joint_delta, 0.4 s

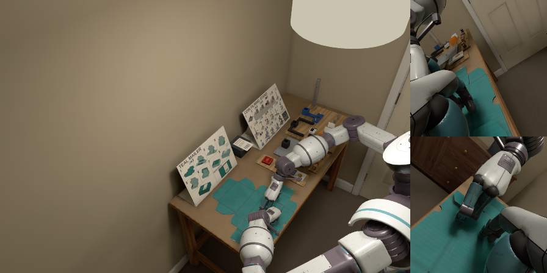R joints 87 35 -94 102 85 -42 -35, 595 50 10, 10 3 -99, -8 100 2, 119, tips 23 -13 151, 30 130 153, 6 130 154. L joints 70 62 -82 116 90 -38 -41, 510 143 1, 3 -10 -99, -15 98 -11, 28, tips 24 -24 133, 25 -91 135, 9 -54 93. Torso joints 511. Base. Camera 35 973 1493, 56 -49 -66, -71 -70 -8

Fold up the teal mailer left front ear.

R498493494492494496507489t504504501i500500501m500498501 L504504504503507496497501t500499500i500500501m500500500 T499 B500500500
